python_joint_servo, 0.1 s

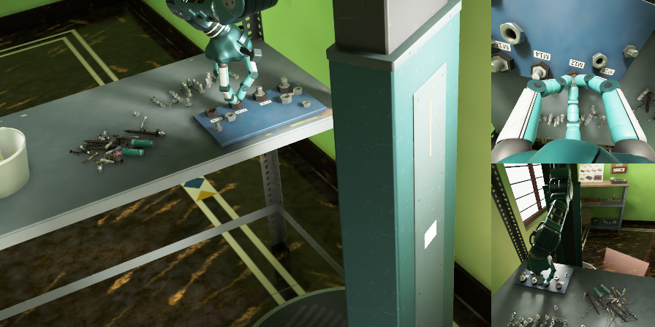R joints 21 12 66 -36 -95 -65, 363 -180 741, 1 0 -100, 70 72 1, 7, tips 0 -11 152, 11 6 152, -10 6 152. Torso joints 752. Base. Camera -648 1034 1566, 54 -65 -54, -81 -57 -12
arm.servo_j([0.374, 0.215, 1.145, -0.632, -1.649, -1.129])
arm.gripper.move(0.007)
arm.move_thumb(0.000, -0.011, 0.152)
arm.move_index(0.011, 0.006, 0.152)
arm.move_middle(-0.010, 0.006, 0.152)
torso.move(0.752)
base.move(0.000, 0.000, 0.000)

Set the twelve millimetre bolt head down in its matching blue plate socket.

arm.gripper.move(0.010)
arm.move_thumb(0.000, -0.013, 0.151)
arm.move_index(0.013, 0.007, 0.151)
arm.move_middle(-0.012, 0.007, 0.151)
